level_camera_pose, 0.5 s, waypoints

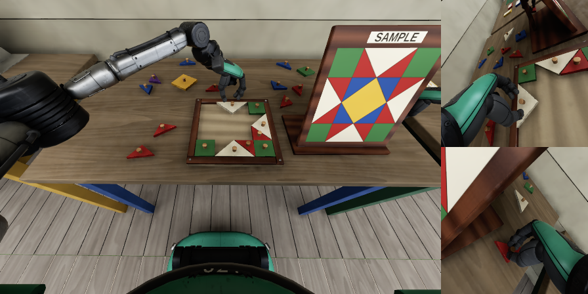R 595 376 374, 1 100 -1, -43 1 90, 8, tips 15 34 125, 24 56 126, 6 57 125, -10 41 66, -22 40 59. L 39 340 440, 0 100 -2, -91 -1 -41, 32, tips 15 -22 124, 24 -72 125, 6 -67 125, -10 -42 63, -21 -39 57. Base. Head 0 44. Camera 403, 0 83 55, 100 0 0
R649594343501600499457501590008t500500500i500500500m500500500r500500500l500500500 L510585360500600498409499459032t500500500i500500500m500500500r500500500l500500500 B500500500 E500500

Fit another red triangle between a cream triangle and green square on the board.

R649590343501600499457501590000t501510497i499496499m500496500r500500497l501500498 L487580344500600499409500459028t500498500i500502500m500499500r500501503l500500502
